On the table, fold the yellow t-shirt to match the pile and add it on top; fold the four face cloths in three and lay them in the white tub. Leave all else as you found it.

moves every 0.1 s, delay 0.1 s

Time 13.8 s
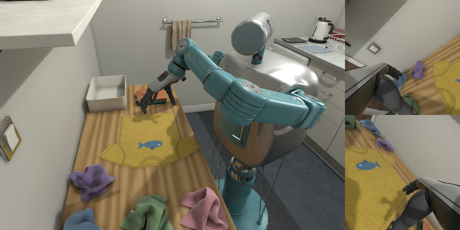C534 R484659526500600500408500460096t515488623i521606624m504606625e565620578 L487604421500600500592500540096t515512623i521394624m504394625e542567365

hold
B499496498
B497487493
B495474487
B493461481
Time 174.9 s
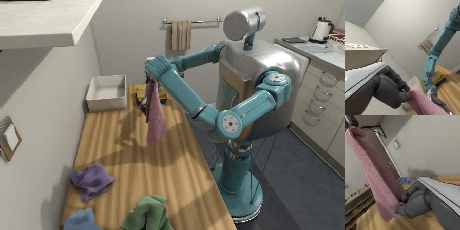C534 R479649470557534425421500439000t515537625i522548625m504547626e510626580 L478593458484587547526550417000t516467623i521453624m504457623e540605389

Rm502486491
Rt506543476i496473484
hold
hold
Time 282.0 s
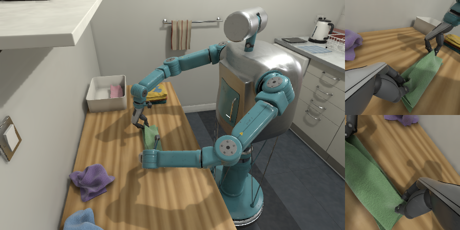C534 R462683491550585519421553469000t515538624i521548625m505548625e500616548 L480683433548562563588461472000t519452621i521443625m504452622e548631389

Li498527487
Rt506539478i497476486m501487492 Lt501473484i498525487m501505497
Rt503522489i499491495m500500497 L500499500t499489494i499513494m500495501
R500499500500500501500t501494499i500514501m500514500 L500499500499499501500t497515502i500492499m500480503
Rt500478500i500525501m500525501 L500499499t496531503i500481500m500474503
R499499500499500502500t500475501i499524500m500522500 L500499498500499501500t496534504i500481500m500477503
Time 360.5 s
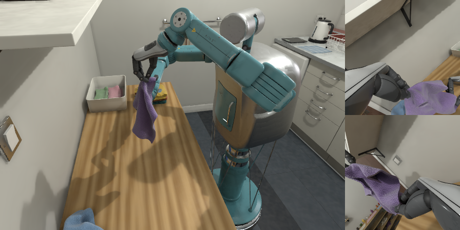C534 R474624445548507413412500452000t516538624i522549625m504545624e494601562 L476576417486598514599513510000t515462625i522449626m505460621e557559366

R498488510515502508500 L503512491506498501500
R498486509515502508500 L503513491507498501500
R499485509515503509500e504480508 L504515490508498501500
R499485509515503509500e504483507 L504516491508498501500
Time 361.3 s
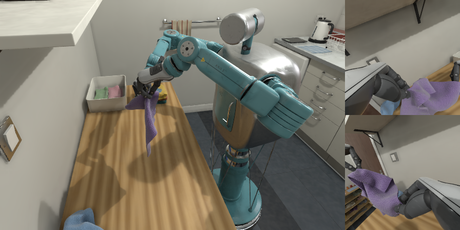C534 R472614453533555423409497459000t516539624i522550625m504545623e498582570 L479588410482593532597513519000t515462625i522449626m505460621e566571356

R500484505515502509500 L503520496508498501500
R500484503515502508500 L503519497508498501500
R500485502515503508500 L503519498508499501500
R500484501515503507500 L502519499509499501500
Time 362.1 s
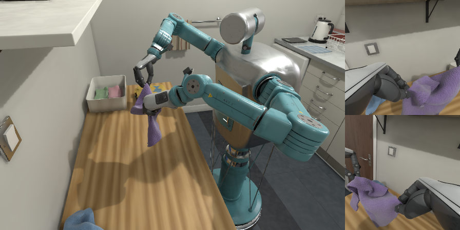C534 R471602457511588455407493464000t516539624i522550626m504544623e502560560 L481604409477581553596510526000t515462625i522449626m505460621e576583349

R500484500516503507500e511474476 L502520503510499501500
R501484499516503507500e511477475 L502520503509500501500
R501484498516503507500 L501520504509500501500
R501485498516503507500 L501521504509499501500
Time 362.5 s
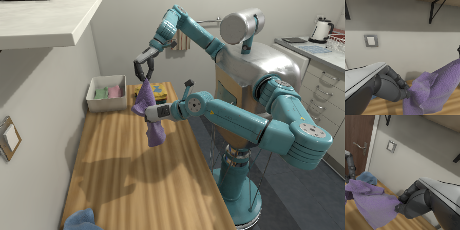C534 R471595458501597477406493466000t516539624i522550626m504544623e506549550 L482612410476573564596507528000t515462625i522449626m505460621e579588348

R501487499513502505500 L501517504508499501500
R501490499509502504500 L500512504506500501500
R500495500505501502500 L500507503
L500503501501500500500
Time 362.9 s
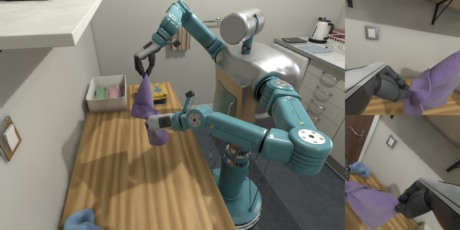C534 R471590458493600495406492468000t516540624i522550626m504544623e510543541 L482619412474565572596505529000t515462625i522449626m505460621e580592348

R500500500
hold
hold
hold
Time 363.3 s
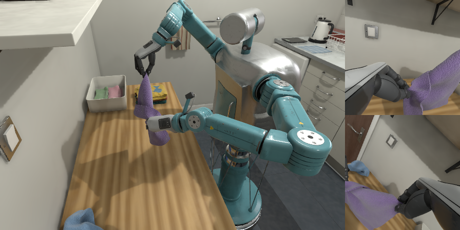C534 R471589458492600497406492468000t516540624i522550626m504544623e510543540 L482620413474564573596505529000t515462625i522449626m505460621e580592348

hold
L500502499502500500500t505459478i496528485m500503498
L500506498504500501500t503478489i498511494m500490502
L500510496506501501500t501506498i499485501m500474505
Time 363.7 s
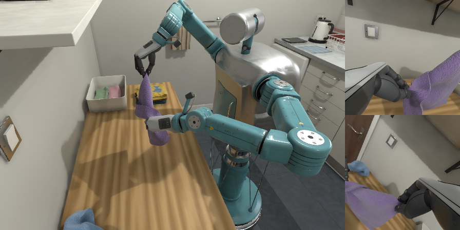C534 R471589458492600497406492468000t516540624i522550626m504544623e510543540 L482620413474563573596505529000t515462625i522449626m505460621e581592348

L501512494508501502500t500523499i499475499m499463506
L502512491509501502500t501529500i499476498m499467504
L503513489509501501500i499483496m499475500
L504514487508501501500t500507500i499491498m499485499
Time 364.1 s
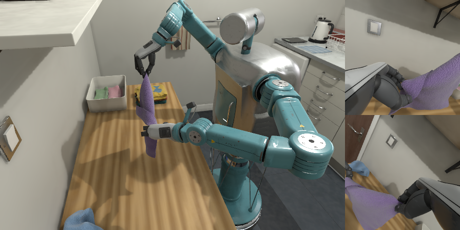C534 R471589458492600497406492468000t516540624i522550626m504544623e510543540 L482624411474554580596504528037t515479624i521425626m504428625e583595347

L505514485508501502500t500499500
L505514485509501502500i499500500
L505515488509501501500i499503500m501499500
L505514492508502501500i499504500m501501500
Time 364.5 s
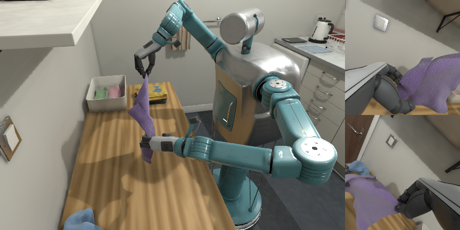C534 R471589458492600497406492468000t516540624i522550626m504544623e510543540 L484630405474543587596502527055t515485624i521415624m503414624e588600347

L504514495508502502500i499505501m501503501
L504514497509501502500i499505501m501503501
L503514498509501502500i499505501m501503501
L503514499508501502500i499505500m501503500e505523505
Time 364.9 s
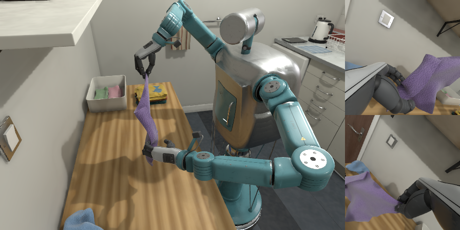C534 R471590458492600497406492468000t516540624i522550626m504544623e510543540 L486635403476531592597501525051t515485624i521419625m504418625e590608348

L504514499508501501500m500503500e505526507
L504512500507501501500i501500500
L503508500505501501500
L501504500
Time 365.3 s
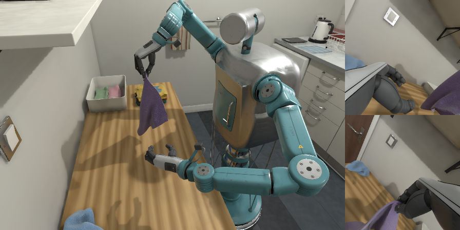C534 R471589458492600497406492468000t516540624i522550626m504544623e510543540 L488640402477520595597500524047t515485624i520423625m504422625e592618350

L500501501501500500500
hold
L500500500
hold
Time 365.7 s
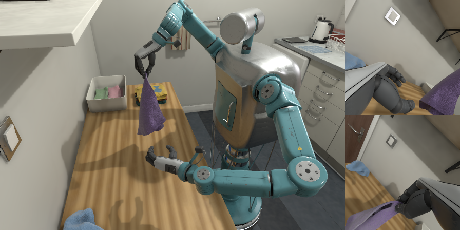C534 R471589458492600497406492468000t516540624i522550626m504544623e510543540 L488641402477518596597500524047t515484624i521422625m504422625e592620351

hold
hold
hold
hold
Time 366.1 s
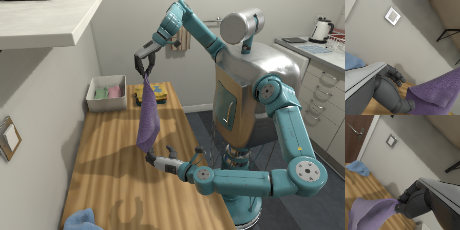C534 R471589458492600497406492468000t516540624i522550626m504544623e510543540 L488641402477518596597500524047t515484624i521422625m504422625e592620351

hold
hold
hold
hold
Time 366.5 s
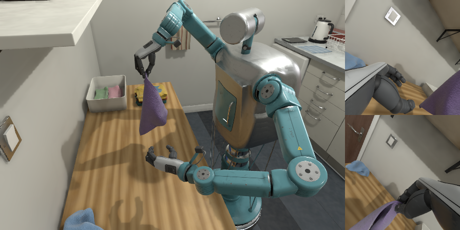C534 R471589458492600497406492468000t516540624i522550626m504544623e510543540 L488641402477518596597500524047t515484624i521422625m504422625e592620351

hold
hold
hold
hold
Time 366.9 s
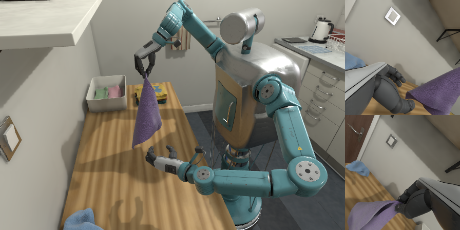C534 R471589458492600497406492468000t516540624i522550626m504544623e510543540 L488641402477518596597500524047t515484624i521422625m504422625e592620351

hold
hold
hold
hold
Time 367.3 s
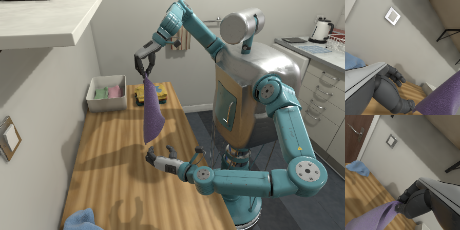C534 R471589458492600497406492468000t516540624i522550626m504544623e510543540 L488641402477518596597500524047t515484624i521422625m504422625e592620351

hold
hold
hold
hold
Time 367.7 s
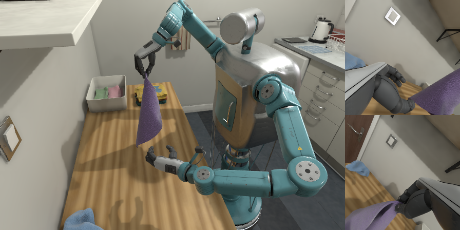C534 R471589458492600497406492468000t516540624i522550626m504544623e510543540 L488641402477518596597500524047t515484624i521422625m504422625e592620351

hold
hold
hold
hold
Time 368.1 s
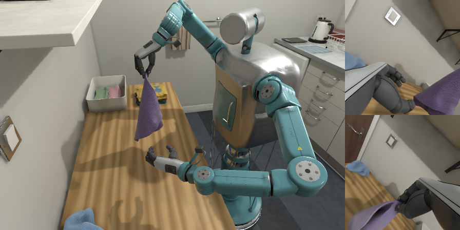C534 R471589458492600497406492468000t516540624i522550626m504544623e510543540 L488641402477518596597500524047t515484624i521422625m504422625e592620351

hold
hold
hold
hold
